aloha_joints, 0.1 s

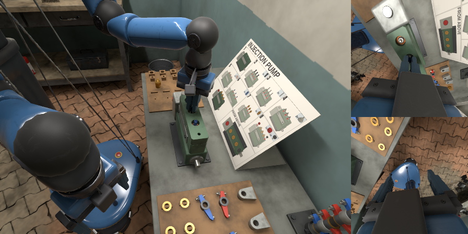R joints 30 -8 121 0 -113 0, 333 -360 182, 0 0 -100, -50 -87 0, 94. L joints -32 26 77 0 -104 99, 514 -51 184, 0 0 -100, 92 -38 0, 9. Torso joints 795. Base. Camera 476 -474 590, -2 67 -74, 100 7 3
[-0.553, 0.455, 1.350, -0.004, -1.807, 1.731, 0.10, 0.521, -0.145, 2.117, 0.001, -1.973, 0.004, 1.00, 0.795, 0.000, 0.000, 0.000]

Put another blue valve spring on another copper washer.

[-0.553, 0.453, 1.329, -0.004, -1.784, 1.731, 0.08, 0.521, -0.145, 2.117, 0.001, -1.973, 0.003, 1.00, 0.795, 0.000, 0.000, 0.000]
